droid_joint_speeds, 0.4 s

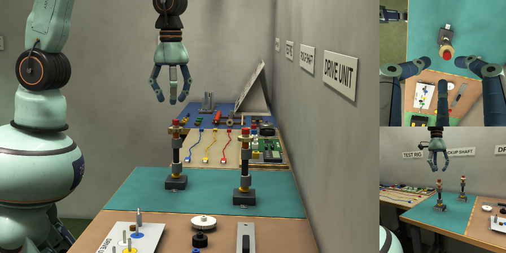R joints 23 2 118 3 53 2, 341 -148 1054, 0 -1 -100, 89 -45 1, 44, tips 0 -30 146, 26 15 147, -26 15 147. Torso joints 275. Base. Camera 292 -1378 1230, 8 98 -20, 100 -8 0

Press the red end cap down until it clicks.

[0.05, -0.25, 0.04, 0.00, 0.22, -0.03, 0.69, 0.000, 0.000, 0.000, 0.000, 0.000, 0.000, 0.000, 0.000, 0.000, 0.000, 0.000, 0.000, 0.000]
